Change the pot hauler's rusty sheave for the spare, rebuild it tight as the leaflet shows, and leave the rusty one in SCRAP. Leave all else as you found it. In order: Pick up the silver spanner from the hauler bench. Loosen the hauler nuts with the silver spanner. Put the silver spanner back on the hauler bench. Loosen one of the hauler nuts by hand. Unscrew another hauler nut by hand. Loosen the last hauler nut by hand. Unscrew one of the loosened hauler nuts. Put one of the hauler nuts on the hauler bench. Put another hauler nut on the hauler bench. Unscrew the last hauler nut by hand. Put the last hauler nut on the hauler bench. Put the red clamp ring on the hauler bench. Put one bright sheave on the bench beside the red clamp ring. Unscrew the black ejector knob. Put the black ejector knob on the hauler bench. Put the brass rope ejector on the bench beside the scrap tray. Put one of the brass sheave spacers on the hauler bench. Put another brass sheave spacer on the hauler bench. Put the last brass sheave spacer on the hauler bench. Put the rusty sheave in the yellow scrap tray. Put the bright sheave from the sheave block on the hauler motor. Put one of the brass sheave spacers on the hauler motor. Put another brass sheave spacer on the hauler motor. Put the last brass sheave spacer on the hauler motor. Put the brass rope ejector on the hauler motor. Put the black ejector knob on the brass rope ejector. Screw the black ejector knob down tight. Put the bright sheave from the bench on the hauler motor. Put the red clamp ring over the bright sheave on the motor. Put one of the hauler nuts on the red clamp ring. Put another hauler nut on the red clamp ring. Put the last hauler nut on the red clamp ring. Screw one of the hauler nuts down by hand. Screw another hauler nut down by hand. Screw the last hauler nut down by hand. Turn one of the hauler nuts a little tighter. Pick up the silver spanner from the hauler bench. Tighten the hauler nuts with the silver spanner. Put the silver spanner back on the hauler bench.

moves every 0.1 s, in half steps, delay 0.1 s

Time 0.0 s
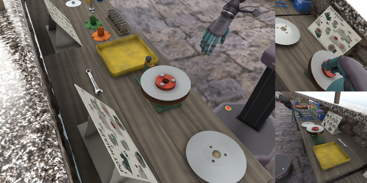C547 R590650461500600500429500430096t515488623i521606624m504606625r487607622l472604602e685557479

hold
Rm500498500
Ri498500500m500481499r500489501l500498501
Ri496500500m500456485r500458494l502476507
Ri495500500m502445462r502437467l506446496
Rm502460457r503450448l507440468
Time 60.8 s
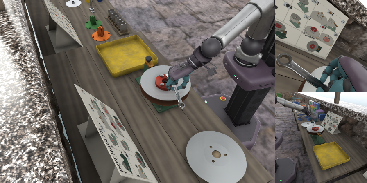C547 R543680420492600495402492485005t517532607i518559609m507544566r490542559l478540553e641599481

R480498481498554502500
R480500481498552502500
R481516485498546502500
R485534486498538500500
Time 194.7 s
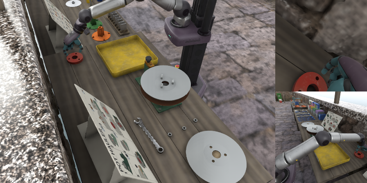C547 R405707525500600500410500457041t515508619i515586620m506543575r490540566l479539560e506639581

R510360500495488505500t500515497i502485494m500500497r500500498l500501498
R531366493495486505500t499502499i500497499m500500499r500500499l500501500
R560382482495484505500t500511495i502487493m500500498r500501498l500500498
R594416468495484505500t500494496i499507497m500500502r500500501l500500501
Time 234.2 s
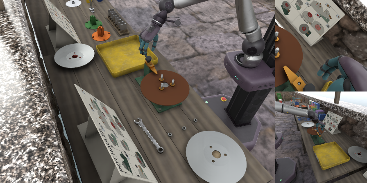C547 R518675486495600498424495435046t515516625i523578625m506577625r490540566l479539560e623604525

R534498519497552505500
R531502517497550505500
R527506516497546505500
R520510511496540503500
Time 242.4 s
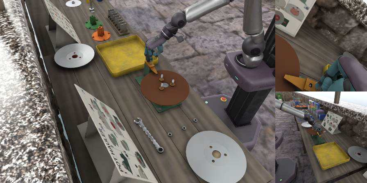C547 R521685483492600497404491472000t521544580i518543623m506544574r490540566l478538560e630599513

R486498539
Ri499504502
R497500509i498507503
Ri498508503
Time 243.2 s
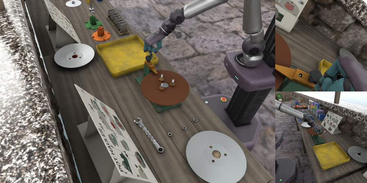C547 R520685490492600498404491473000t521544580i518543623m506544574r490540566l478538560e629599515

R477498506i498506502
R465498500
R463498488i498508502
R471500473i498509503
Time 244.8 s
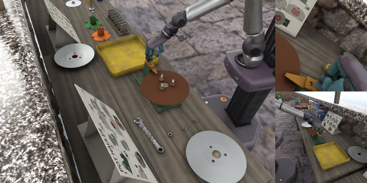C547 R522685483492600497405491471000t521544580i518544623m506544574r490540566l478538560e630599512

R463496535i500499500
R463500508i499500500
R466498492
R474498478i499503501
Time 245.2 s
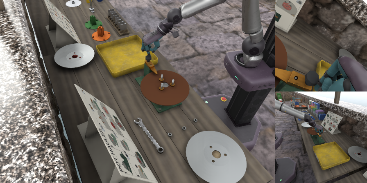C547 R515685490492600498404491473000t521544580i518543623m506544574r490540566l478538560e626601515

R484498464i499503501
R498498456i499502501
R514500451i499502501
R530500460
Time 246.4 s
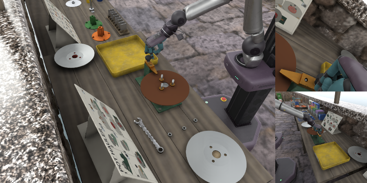C547 R521685486492600498404491473000t521544580i518542622m506544574r490540566l478538560e630599512

R468500528
R465500510i498506503
R464500494i498507503
R474500476i498508503
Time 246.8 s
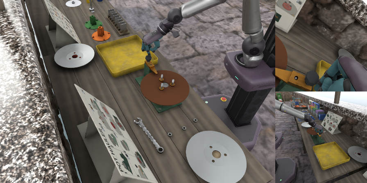C547 R516685490492600498404491473000t521544580i518544623m506544574r490540566l478538560e627600515

R484500464i498506502
R498498456i498504501
R513498455
R526498465i499499500
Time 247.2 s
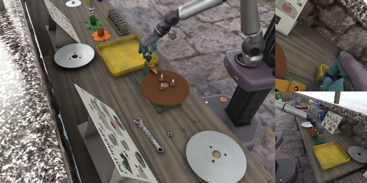C547 R513685484492600498404491473000t521544580i516554626m506544574r490540566l478538560e624601512

R536500475
R541500493
R538500510i500496499
R531500527i500495499
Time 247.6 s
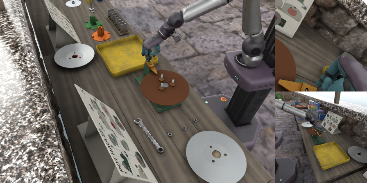C547 R518684481491600498404491472000t521544580i516556627m506544574r490540566l478538560e627600510

R522500543i500494498
R505502554i500495499
R492502562i500497499
R489500553i499501501
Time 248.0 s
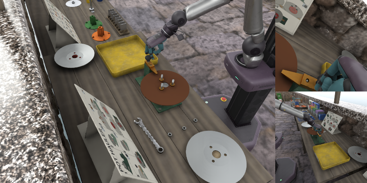C547 R521684486492600498404491472000t521544580i518543622m506544574r490540566l478538560e630599512

R494496546i499504502
R501482532i499503501
R505464519i500502501
R504454510
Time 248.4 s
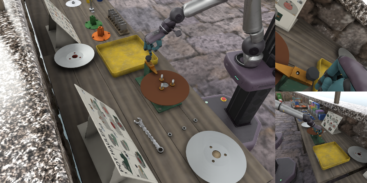C547 R520684492492600498404491473000t521544580i517546624m506544574r490540566l478538560e630599515

R503456504
R502468502
hold
R502492500
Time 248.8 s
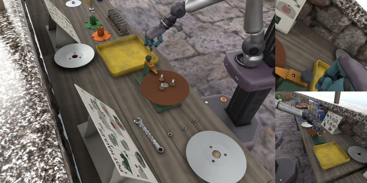C547 R520678493491600498404491473000t521544580i518547624m506544574r490540566l478538560e633598515

hold
hold
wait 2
Rt500500507i499510503m500500504
Rt498493528i499528505m499504522
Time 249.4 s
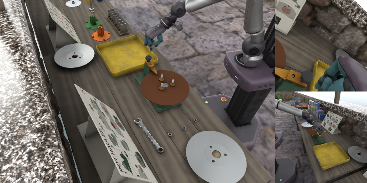C547 R520677493492600498404491473000t521544580i518547624m506544574r490540566l478538560e633598515

Rt496469542i501543503m499527543
Rt495451534i506545498m500552544
Rt496453514i506531495m501555525l501501500
Ri505517496m501533506
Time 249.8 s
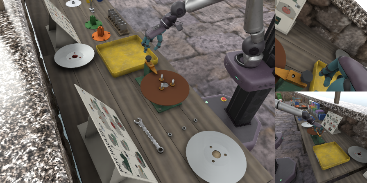C547 R520677493492600498404491473066t516507626i520595627m505581624r490540566l478539560e633598515

Rt499488498m501516500
hold
Rm500504500
Rt500507501i500494501m500494499
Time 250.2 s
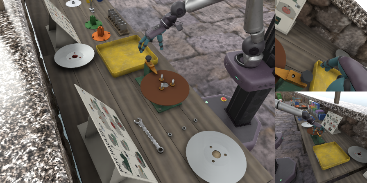C547 R520677493492600498404491473096t515488623i524605624m506605626r490540566l479539560e633598515

R499500494502494498500t500515501i500488501m500488499
R494500489501488496500t500514501i500487500m500488500
R491502481503482495500i500489500m500487501e472512517
R488504478503480493500i500488500m500487501
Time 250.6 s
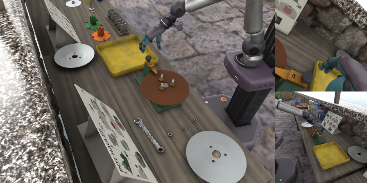C547 R520677492492600498405492471079t515500626i524594625m506595625r490540566l479539560e632598515

R487502474503478493500t500503498i500488500m500488500
R487504474503478493500t500510500i500490500m500494500
R487502474503478493500t500512500i500495500m500494499
R490506475503478493500t500506500i500497500r500500499l500500499
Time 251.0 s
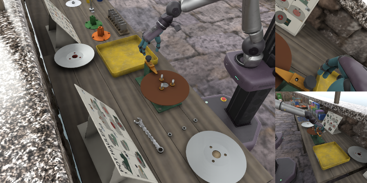C547 R518678488496600499408496460058t515507624i524579625m506581626r490540566l479539560e627600518

R493508481t501521497i499489498m500487497r500500497l500500498
R496514487501488496500t500504500i500497500m500498500r500500499l500499500
R499516492t500498500i500503500m500503501r500500501l500500501
R499518496
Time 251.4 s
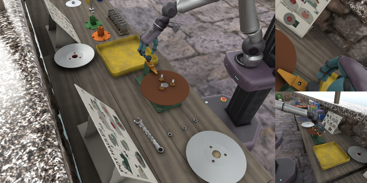C547 R516679485499600500413500452032t515524623i523571625m506571624r490540564l478539559e623603519

R502518500
R502518502
R502518502
R500516502
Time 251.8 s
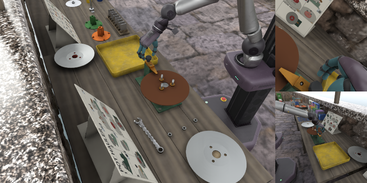C547 R516683485500600500413500450046t515516624i523577625m506577625r490540566l478539560e621604519

hold
R502506502
hold
hold
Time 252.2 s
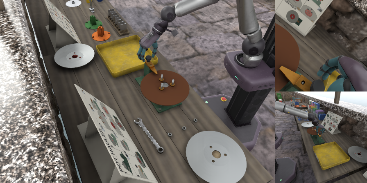C547 R516684485500600500413500450046t515516624i523577625m506578625r490540566l478539560e620604520

hold
Rt500506500i500495500m500494500
Rt500512500i500489500m500488500
Ri500489500m500489500
Rt501511498i500496499m500495498r500500499l501500499
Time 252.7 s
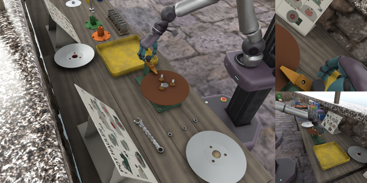C547 R516685485500600500413500450031t515523624i523570625m506569626r490540566l478539560e620604520

R500498500t503527491i499491497m500491495r500500497l501500497
Rt505543480i498482493m499483491
Rt506545476i497479492m499481490r500500497l501500497
Rt506547475i497475491m499477490r500500497l501500498
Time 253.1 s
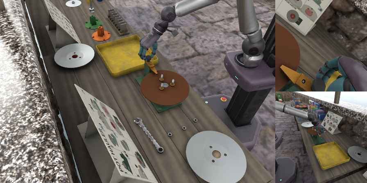C547 R517685485500600500413501450025t515527624i524567624m506567624r490540564l479539558e620604520

Rr500500497l500500498
Rt506546476m499478490r500500497l500500498
Rt505542480i497480493m499481492r500500497l500500498
Rt504536485i497484495m499485494l500501498
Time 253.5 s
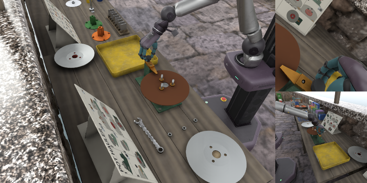C547 R517685485500600500413501450024t515526624i525566625m506565624r490540560l479539554e620604520

Rt503529490i497488497m500489496r500501498l500501498
Rt502524492i498490497m499491497l500501498
Rt501520494i498492498m500493498r500501498
Rt501518495i499493498m500494498r499501499l500501499
Rr499501499
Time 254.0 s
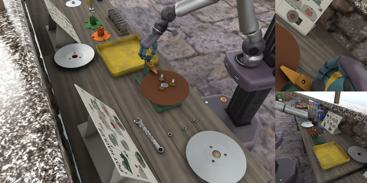C547 R516685485500600500413500450026t515525624i524567625m506566625r490541557l478541552e620604520

Rt502524492i499490497m500491496r500502499
R500496498t503531489i498487496m499488495
R500492498t504537485i498484495m499485494
R500488498t505540483i497482494m499484493
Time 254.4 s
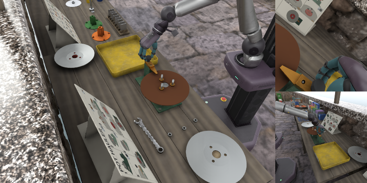C547 R516685485500600500413500450026t515525624i524566625m506566625r490543556l478541551e620604520

R500484498498500502500
Rt505538484i498484494m500486494
R500490498t504534487i499485495m500487495
Rt503530489i499487496m501489496
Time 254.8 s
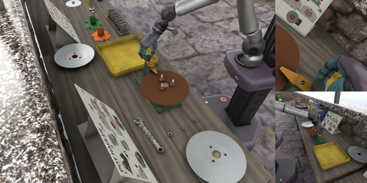C547 R516683485500600500413500450025t515526624i524567625m505566625r490543556l478541551e621604519

Rt502526491i498488496m500490496
Rt502523493i498490497m500491497
Rt502521494i498491497m500492497
R502494502t502520494
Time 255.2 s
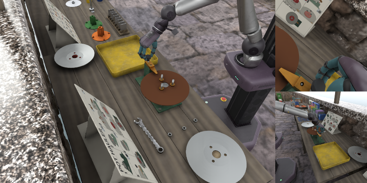C547 R516683484500600500413499450025t515526624i524567625m506567625r490543556l478541551e621604519

R502478502t502521493i498490497
R507458505t503527491i498487496m500488495
R530452523500502500500t504534486i497482494m499484493
R557456547500504500500t505539483i497480493m499481492
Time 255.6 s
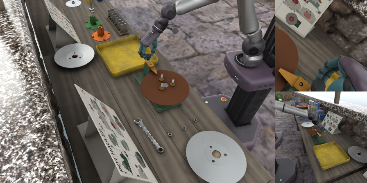C547 R516680484500600500413500450026t515527624i524567625m506567625r490543556l478541551e622603519

R583472569t505539482i497479493
R597488581500504500500t505539482m500481492
R599516582500504500500t505537483i498480493m500483492
R594542577500506498500t504533486i498482494m499484493
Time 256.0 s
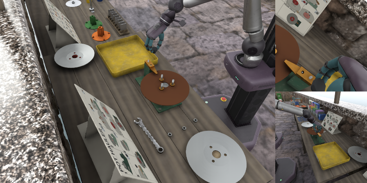C547 R526675493499600500412499452025t515527624i524567625m506567625r490543556l478541551e633598520

R573578558500506498500t504529489i497485495m499487495
R547606539500506498500t503526491i497486496
R526626520t503524492i498487496m500488496
R512634510502504500500t502523492m500489496
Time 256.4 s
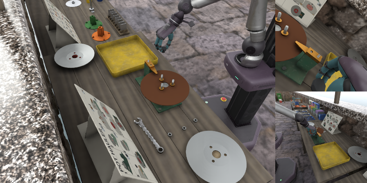C547 R539684503500600499411499454025t515527624i523568625m506567625r490543556l478541551e642596521

R505628503502504500500t502522493i498488496m500490496
R502614500
R502592500500504500500t503525491i498486496m500488495
R502570500t503530489i498484495m500487495
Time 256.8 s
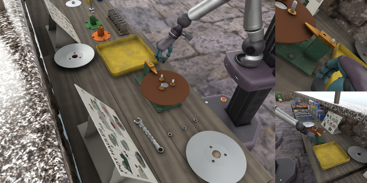C547 R540706504500600500410500457025t515527624i524567625m506567625r490543556l478541551e631601528

R504554499t504533487i498482495m500485494
R502542500t504535486i497481494m500484494
R502528500t504534486i497482494
Rt504533487i497483494m499485494
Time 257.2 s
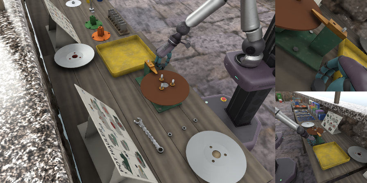C547 R540715504500600500410500457025t515527624i524567625m507567625r490543556l478541551e627603530

Rt503530489i497484495m499486495
Rt503528490i498485495m499488495
Rt503526491i498486496
Rt502525492i498487496m500489496
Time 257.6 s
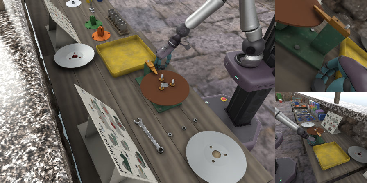C547 R540716504500600500410500457025t515527624i524567625m506567625r490543556l478541551e626604531

Rt502519494i498490497m500492497
Rt501507498i500497499m500497499
Rt500499500i500501500m500501500
Rt500497500i500503500m500503500
Rt500496500i500505500m500505500
